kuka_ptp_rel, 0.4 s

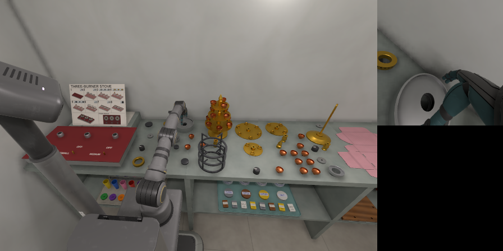R joints 8 66 9 33 -12 45 6, 727 -55 931, 0 0 -100, 99 -13 0, 81, tips 13 -19 99, 17 97 99, 3 98 101. Torso joints 533. Base. Camera -296 -207 1678, 78 9 -61, 8 -100 -4

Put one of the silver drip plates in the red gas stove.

PTP_REL {A1 -0.11, A2 0.51, A3 -0.10, A4 -0.21, A5 -0.01, A6 -0.31, A7 0.08}
